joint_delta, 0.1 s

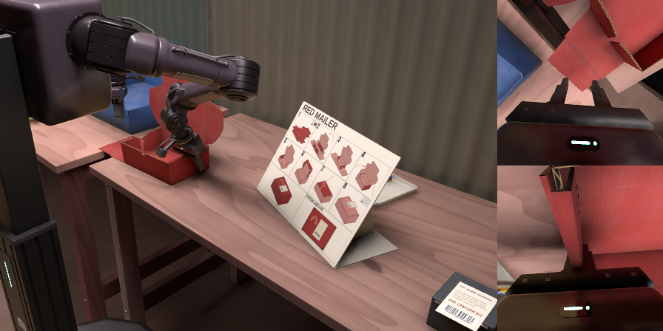R joints 70 30 -108 104 -57 -48 158, 441 -79 25, 42 -1 -91, 2 100 0, 9. L joints 93 61 -113 113 -71 -6 92, 406 272 115, 0 0 -100, -75 -66 1, 44. Torso joints 854. Base. Camera -518 -1087 724, 69 57 -45, 64 -77 1

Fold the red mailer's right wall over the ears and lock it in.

R501505502506499500500535 L480509499485513484550460 B500500500
